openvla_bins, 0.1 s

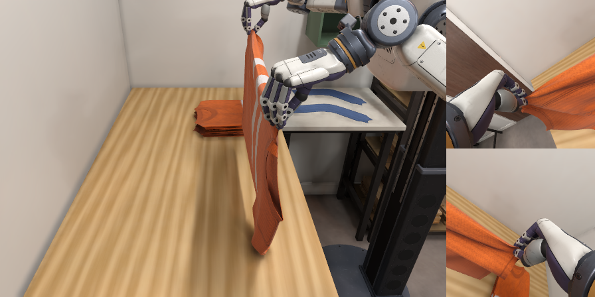R 87 -389 1160, -26 82 50, -96 -21 -16, 0, tips 16 33 123, 21 47 125, 5 46 125, -12 47 122, -28 49 109. L 97 -57 627, -26 83 50, 97 21 16, 0, tips 16 -38 126, 22 -52 126, 6 -54 126, -12 -47 122, -27 -49 109. Base. Camera 1570, 1 -85 -52

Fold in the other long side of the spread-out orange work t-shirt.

119 131 130 128 128 128 0 128 128 128 128 128 128 128 128 128 128 128 128 128 128 128 120 132 131 128 128 128 0 128 128 128 128 128 128 128 128 128 128 128 128 128 128 128 128 128 128
